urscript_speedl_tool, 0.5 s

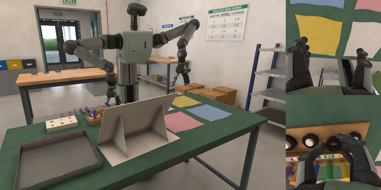R -219 480 1230, 3 100 1, 86 -3 51, 39, tips 0 -28 145, 23 17 147, 0 29 146, -23 16 146. L 311 342 1433, 0 100 0, -86 0 -51, 126, tips 0 76 145, 23 -74 147, 0 -74 147, -23 -74 147. Base. Camera 537, 0 30 95, 100 0 0

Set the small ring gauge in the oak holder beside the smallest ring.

speedl(in_tool([-0.001, 0.001, 0.013, 0.00, 0.00, 0.00]), a=5) # right
rq_move(207) # right
set_thumb([0.000, 0.000, 0.000]) # right
set_index([0.000, 0.000, 0.000]) # right
set_middle([0.000, 0.000, 0.000]) # right
set_ring([0.000, 0.000, 0.000]) # right
speedl(in_tool([0.000, 0.000, 0.000, 0.00, 0.00, 0.00]), a=5) # left
rq_move(0) # left
set_thumb([0.000, 0.000, 0.000]) # left
set_index([0.000, 0.000, 0.000]) # left
set_middle([0.000, 0.000, 0.000]) # left
set_ring([0.000, 0.000, 0.000]) # left
set_base([0.000, 0.000, 0.000])
